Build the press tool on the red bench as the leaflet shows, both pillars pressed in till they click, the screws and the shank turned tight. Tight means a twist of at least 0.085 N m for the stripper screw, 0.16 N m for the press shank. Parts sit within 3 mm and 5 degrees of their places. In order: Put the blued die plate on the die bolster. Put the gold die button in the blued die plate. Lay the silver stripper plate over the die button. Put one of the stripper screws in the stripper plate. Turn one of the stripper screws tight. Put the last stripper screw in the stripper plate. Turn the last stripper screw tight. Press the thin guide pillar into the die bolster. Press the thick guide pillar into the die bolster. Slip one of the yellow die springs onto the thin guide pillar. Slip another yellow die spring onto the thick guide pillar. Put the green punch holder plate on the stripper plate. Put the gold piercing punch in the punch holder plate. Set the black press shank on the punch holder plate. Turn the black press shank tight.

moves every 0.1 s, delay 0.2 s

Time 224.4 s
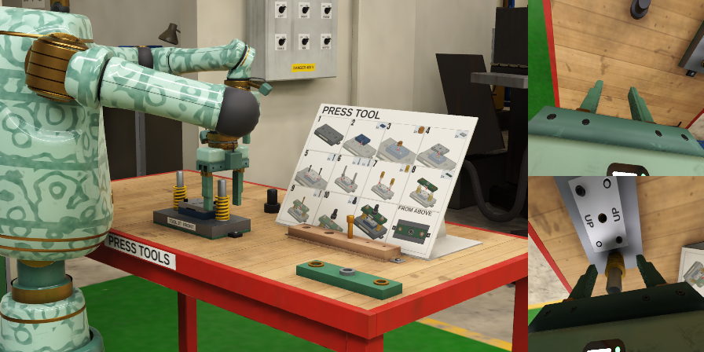C510 R480594682500600500572500569071e488535610 L484571765500600500428500431046e419522796

hold
R499497500
R499485500
R500472500
R500465500
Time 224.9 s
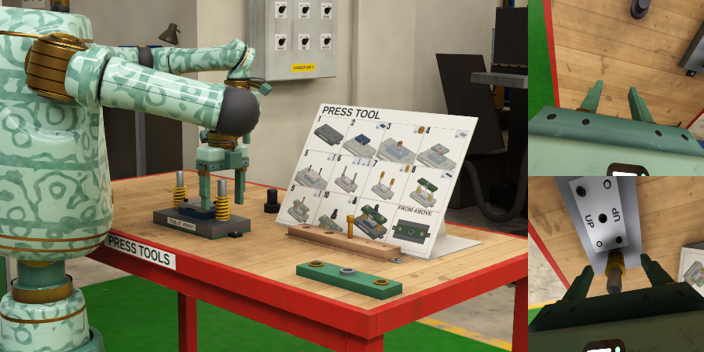C510 R480592682500600500573500569084e488535610 L484571764500600500428500431046e419522796

R500463499500501500500
R504471492500507500500
R509482484500515500500
R517494472499527500500
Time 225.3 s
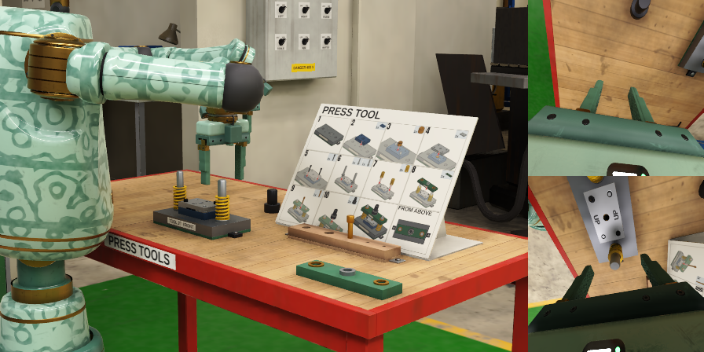C510 R480578682501600501574499568084e490525610 L484571765500600500428500431046e419522796

R524502461499537500500e497494461
R528507454500544500500e493499455
R530511451499548500500
R530513450499549500500
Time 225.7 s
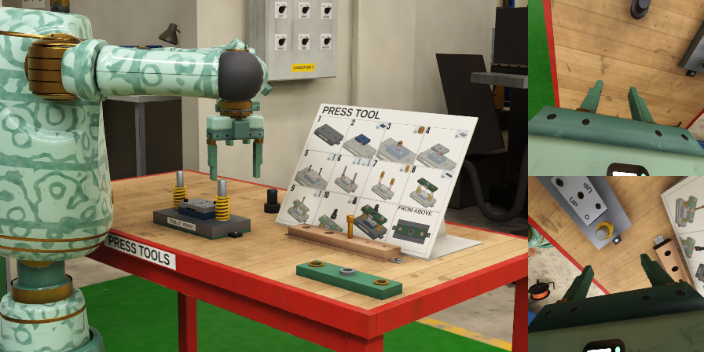C510 R489576668501600501596499528084e490519598 L484571765500600500428500431046e419522796

R531513450499549500500
R532512449499550500500
R531513449499549500500
R531513449499549500500
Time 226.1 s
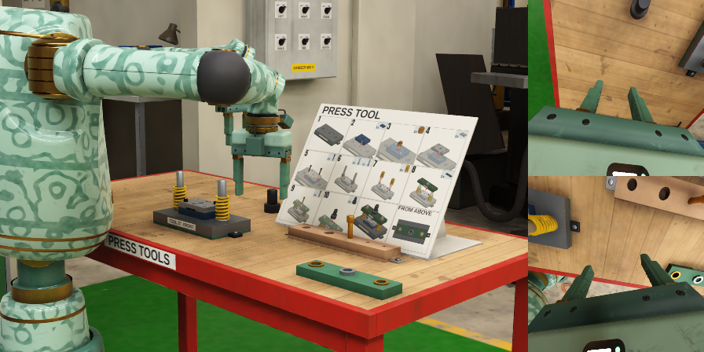C510 R503582646500600500589500455084e485518579 L484571765500600500428500431046e419522796

R530513450499549500500
R531513450499549499500
R531512450499549499500
R531512449499550500500
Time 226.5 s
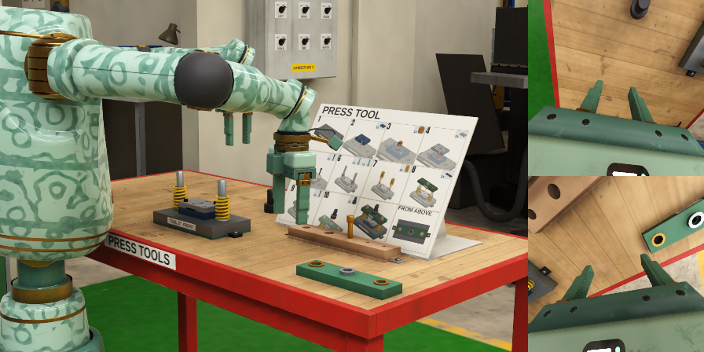C510 R517587624500600500535500406084e478519566 L484571764500600500428500431046e419522796

R531513450499549500500
R529512454499545499500
R525510460499539499500
R519507470499530499500
